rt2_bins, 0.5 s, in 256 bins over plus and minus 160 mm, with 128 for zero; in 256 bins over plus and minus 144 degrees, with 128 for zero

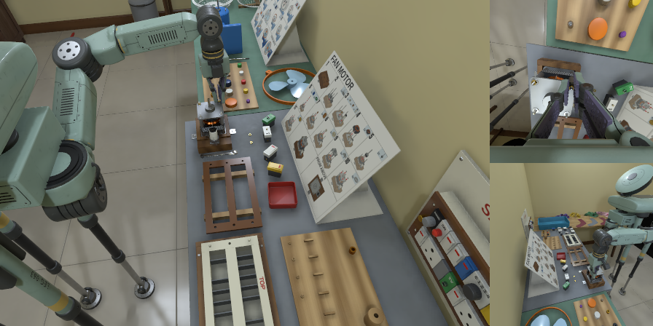R 577 384 131, 0 0 -100, 99 16 0, 7. Base. Camera 571 -477 770, 6 66 -75, 99 -14 -4

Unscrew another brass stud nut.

0 124 125 128 128 128 178 225 128 128 128
